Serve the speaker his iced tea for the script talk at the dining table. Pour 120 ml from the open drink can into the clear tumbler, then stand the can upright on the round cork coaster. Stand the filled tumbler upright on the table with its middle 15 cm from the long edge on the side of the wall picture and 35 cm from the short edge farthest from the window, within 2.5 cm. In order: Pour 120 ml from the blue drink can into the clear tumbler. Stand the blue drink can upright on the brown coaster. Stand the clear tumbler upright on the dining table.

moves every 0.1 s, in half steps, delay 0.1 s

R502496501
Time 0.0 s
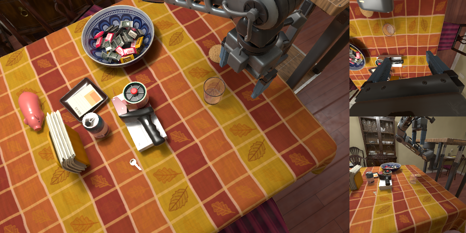C569 R534626321500600501560501420094e486610384

R502498501
Re496496502
Re493492502
Re489488501
Re487486500
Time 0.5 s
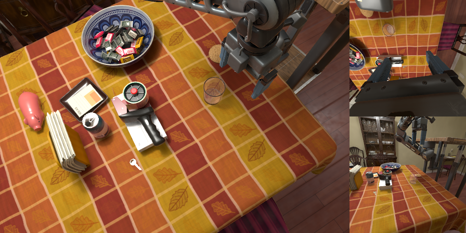C569 R534626321500600501560501420094e486609384

Re486484502
Re486484502
R500498503e486482502
Re486482502
Re489484501
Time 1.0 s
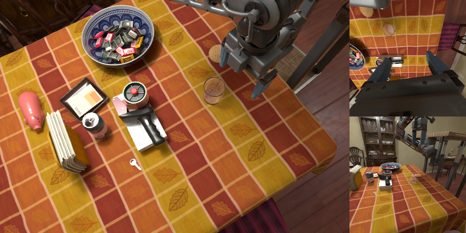C569 R534627321500600501560501420094e482604384

R502496501e490484500
Re493488499
Re494490501
R502496504
hold
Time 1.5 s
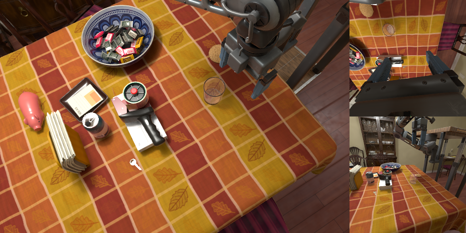C569 R534627321500600501560501420094e480600384

hold
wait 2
R500496500
R494500498501504496500
R479508491503510487500e484516511
R458520483505520474500e474528523
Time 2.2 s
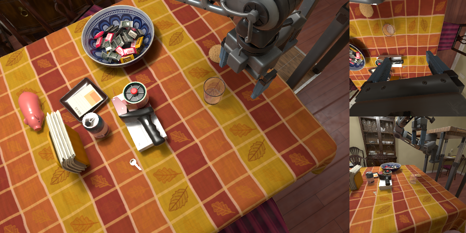C569 R533627320501600501559500420094e480601385

R432532473508530463500e465542536
R407544466508542453500e459558547
R380552465504552445500e453568560
R353564467501560440500e452578574
R323576474497568439500e456584583
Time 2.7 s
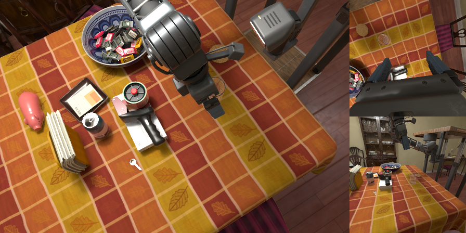C569 R513637313537593501529489405094e470613395

R301588490494576442500e463592590
R283602512492580445500e471596596
R274614537491584450500e480592598
R281620561491582460500e489588593
R298620581493576469500e496580583
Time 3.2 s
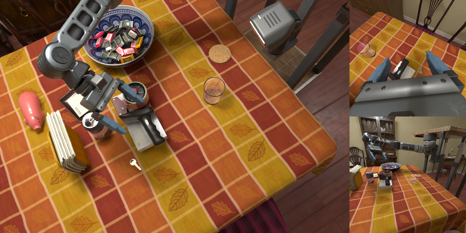C569 R465660312566566463462486408094e462637419

R325614592494568475500e502570572
R358600592498558480500e506554561
R397580577498544486500e507542543
R437550552499528494500e505528526
R472524526501514498500e505512516
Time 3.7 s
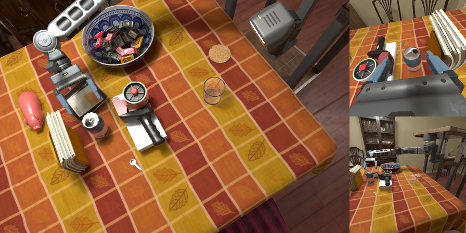C569 R416692336542547423413499452094e463654436

R494502508
hold
hold
R503496500
R504502495
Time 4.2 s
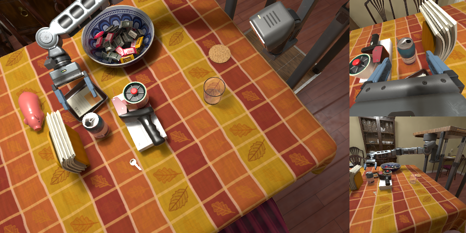C569 R412695340538547420410500457094e463655439

R509512489499500502500e502526494
R514526478e506544489
R520540468e508552483
R523544460500500500480
R522538462
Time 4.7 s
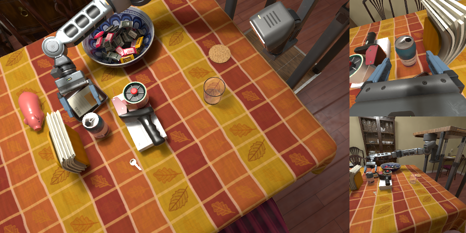C569 R415703334538547420410500457094e464663436

R519526462
R518520463
R517518468500502500500
R516514472
R512506481
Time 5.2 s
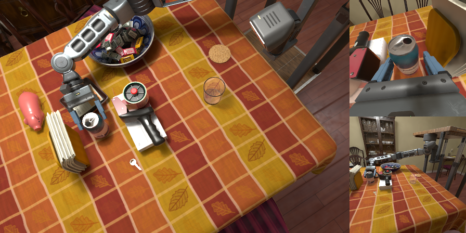C569 R420711325538547420410500457075e465669431

R506500492
hold
hold
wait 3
R503494502
R503492502
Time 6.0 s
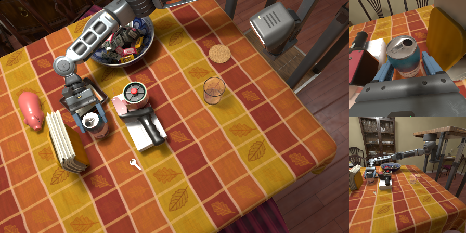C569 R421711323537547420409500458074e465670430

hold
hold
hold
R502496501500500500497
hold
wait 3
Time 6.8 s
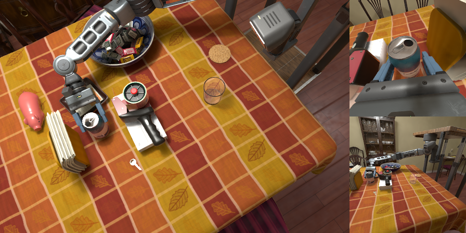C569 R421711323537547420409500458074e465669430

R503496500500500500497
hold
R501498498500500500497
hold
R502498501500500500497
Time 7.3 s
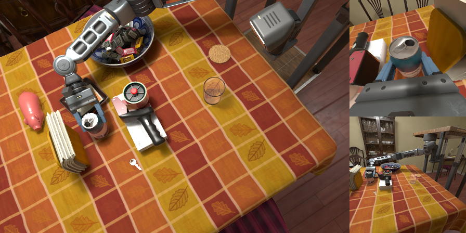C569 R421711323538547420409500458065e465669430

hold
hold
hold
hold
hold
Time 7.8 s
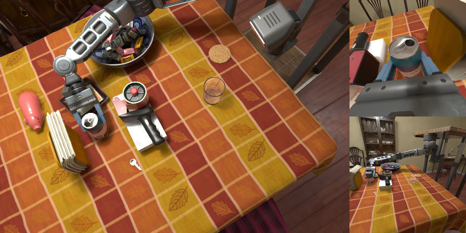C569 R421711323538547420409500458065e465669430

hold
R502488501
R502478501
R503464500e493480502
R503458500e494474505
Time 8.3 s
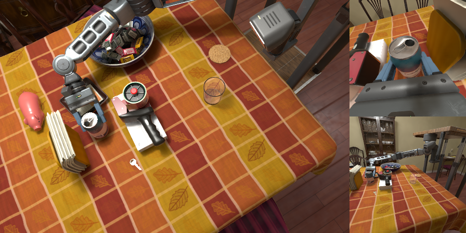C569 R421709323538547420409500458065e465669430

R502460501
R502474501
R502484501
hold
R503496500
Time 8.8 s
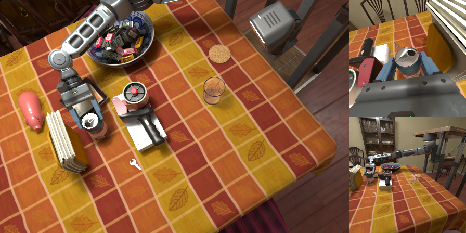C569 R421702323538547420409500458066e464664432

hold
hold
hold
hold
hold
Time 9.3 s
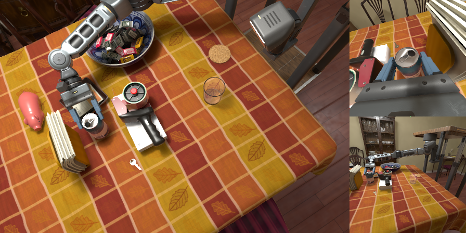C569 R421702323538547420409500458065e464664432

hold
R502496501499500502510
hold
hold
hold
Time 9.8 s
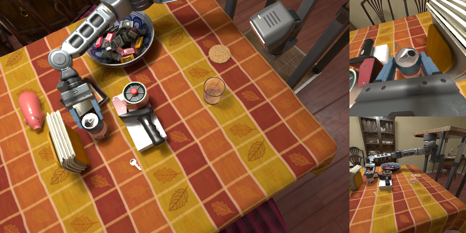C569 R421702323537547420409500458065e464664432

hold
hold
hold
hold
hold
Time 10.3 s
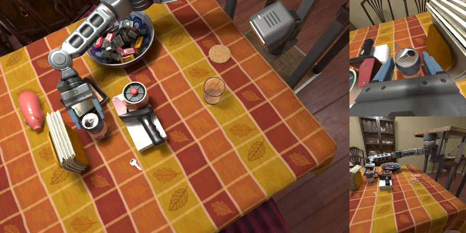C569 R421702323537547420409500458075e464664432

hold
hold
R503504500
R503514500498500499500
R501526498495500496500
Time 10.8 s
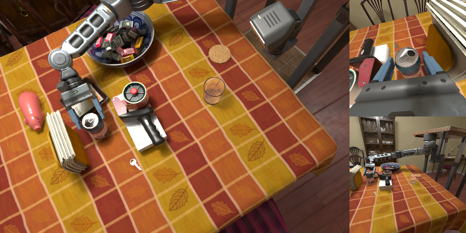C569 R421703323537547420409499458075e464665432

R501532498492500497500
R504530498
R503520500497500498500
R500508500498500499500
hold
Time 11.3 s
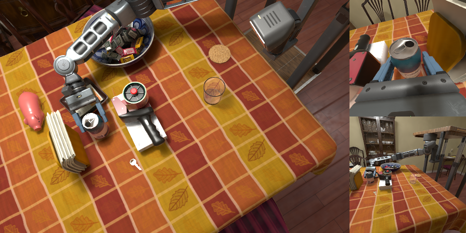C569 R421710323539542418410500457075e466671430

hold
R503496500
R503496500500500500496
hold
hold
hold
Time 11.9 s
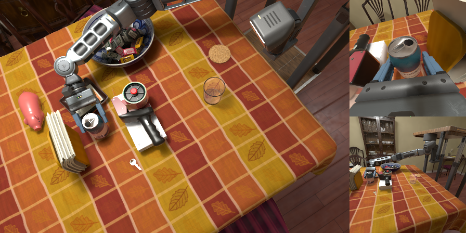C569 R421711322539542418410500457075e466672429

hold
R502496501500500500496
hold
R502496501500500500496
hold
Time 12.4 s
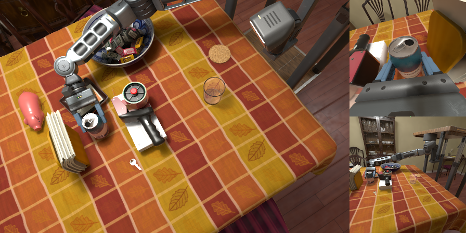C569 R421711322539542418410500457067e466672429

R502496501499500502496
hold
hold
hold
hold
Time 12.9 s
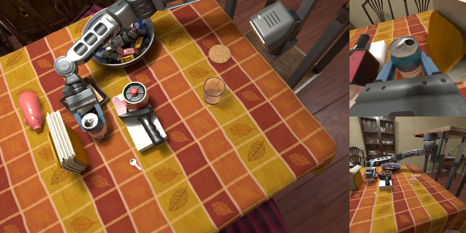C569 R421711323539542418410500457065e466672429

R503488500
R503478500
R502466501
R502458501
R502460501500500500500e498492503
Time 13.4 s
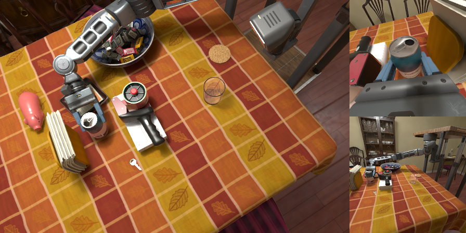C569 R421708322539542418410500457065e466670430

R502472501
R503484500
hold
hold
hold
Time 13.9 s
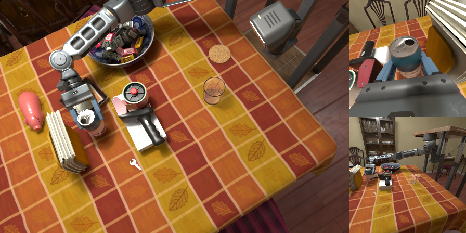C569 R421702322539542418410500457065e465669431

R502486501
R502472501
R502450501
R503430502
R512408507500496500500e489452514
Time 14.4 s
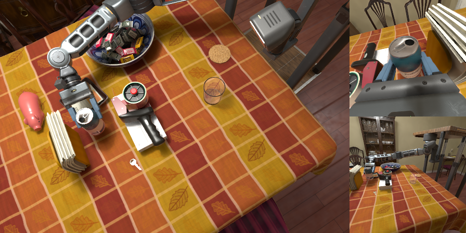C569 R421697322539542418409500457065e465667432

R523402516500490500500e491446518
R545414530500480500500
R567436544501472498500
R581464552503466500500
R586482556503462500500e504496528
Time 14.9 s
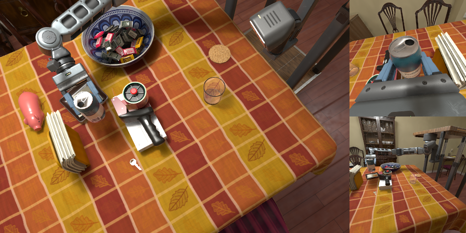C569 R430676328549543424416501446065e463656438

R586496556503460500500e503498522
R587498557503460500500e502502520
R587498557503460500500e504502521
R587498557503460500500e504504518
R587500555503460500500e505506516
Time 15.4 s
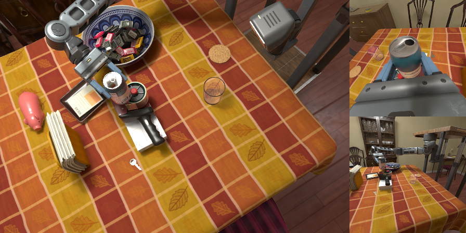C569 R452674343572544446439503421065e464656446

R587500555503460500500e503504512
R585504553503460500500e503504510
R584508552503460500500e504508511
R584516552502460501500e504512508
R584524552502462501500e504516505
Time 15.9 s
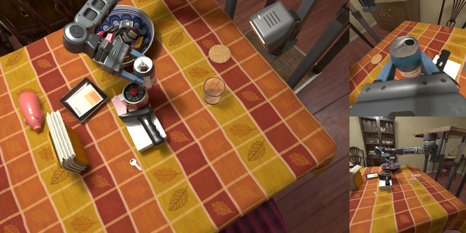C569 R474675357586545476471505405065e466657451

R585532551502462501500e505522504
R583540549502462501500e506528502
R584548548502462501500e505530496
R583554546503462502500
R580554537509466507500
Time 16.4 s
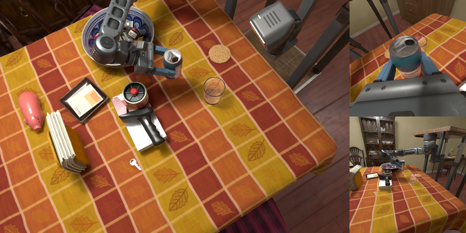C569 R494684368588546504501506400065e467662453

R573546524515470514500
R558530504520482520500
R541514489523492526500
R525504484525498527500
R519498485525500527500
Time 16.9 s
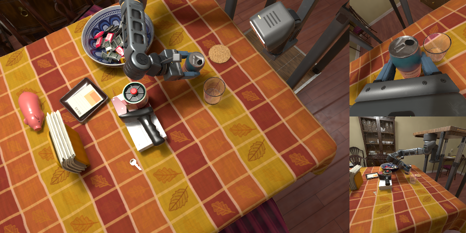C569 R513696374577555533524524406065e465661444

R514494488524502528500
R512492491525502530500
R509492495525500530500
R507492498526500528500
R504490498526500528500
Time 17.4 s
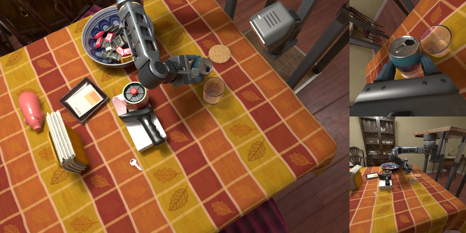C569 R516695371561563547514550415065e462648431

R503492500526500528500
R503494500524500528500
R502496501524500528500
R502496501522500524500
R502496501518500519500e507468458
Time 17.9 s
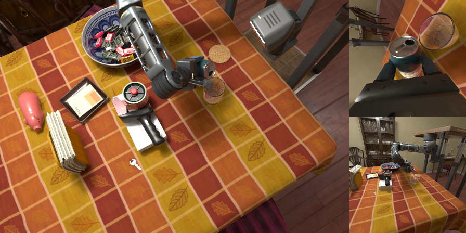C569 R517694370545564562498570429065e462636417

R502496501512500514500
R503496500507500508500e506472479
R502498501503500502500
R500496500502500501500
hold
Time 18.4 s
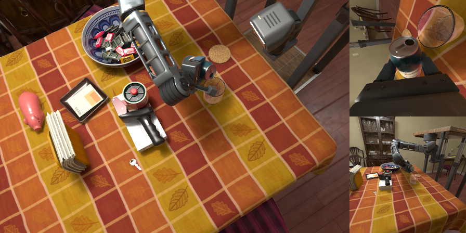C569 R517694370538562569490577437065e463629410

hold
R502498501504500505500
R502498501508500509500
R503498500511500511500
R503498500513500515500
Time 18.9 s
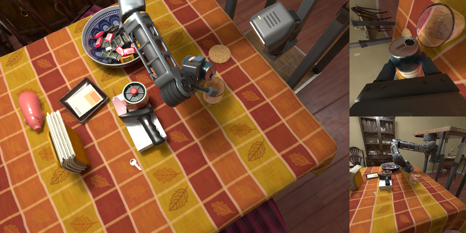C569 R517694370536561571487578439065e464629408

R503496500515500517500
R504494498517500518500e516464457
R506494499517500518500e523452447
R506492499514498518500
R503492500512500514500
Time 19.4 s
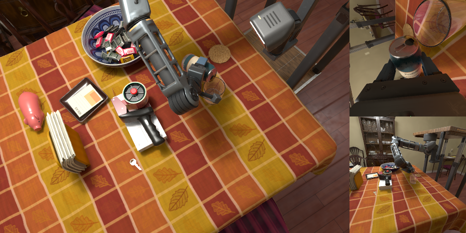C569 R517694370527555579475583450065e467622397

R501492498510500510500
hold
hold
hold
hold
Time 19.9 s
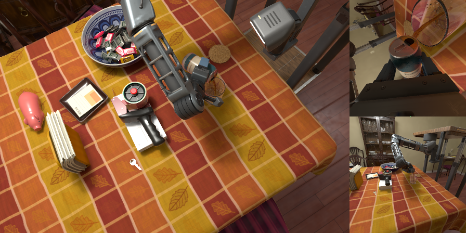C569 R517693369523552583469584456065e469619392

R502496501
hold
hold
hold
hold
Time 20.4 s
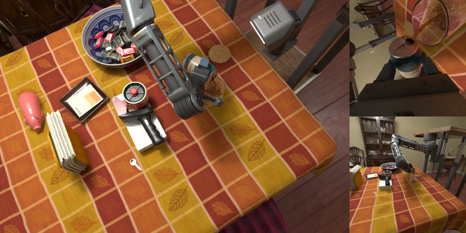C569 R517693369523552582469584456065e469619392

hold
hold
hold
hold
hold
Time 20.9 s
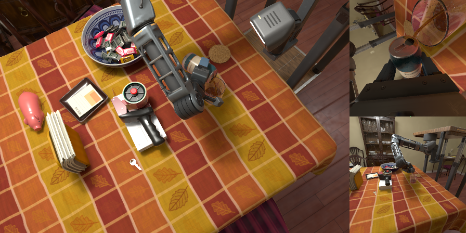C569 R517693369523552582469584456065e469619392

hold
hold
hold
hold
hold
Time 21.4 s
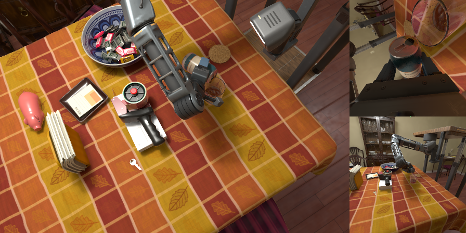C569 R517693369523552582469584456065e469619392

hold
hold
hold
hold
hold
